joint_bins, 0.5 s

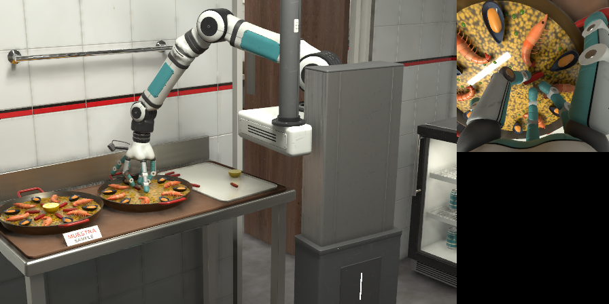R joints -35 63 79 7 33 107, 580 380 50, 5 11 -99, 20 -97 -10, 23, tips 0 -19 147, 105 -35 135, 12 16 146, -12 17 146, -109 -36 133. Torso joints 889. Base. Camera -1373 1090 705, 85 -46 -26, -48 -88 0

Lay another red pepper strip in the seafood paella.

145 93 182 125 115 122 44 128 126 128 133 127 125 129 130 128 127 129 128 126 127 126 128 128 128 128
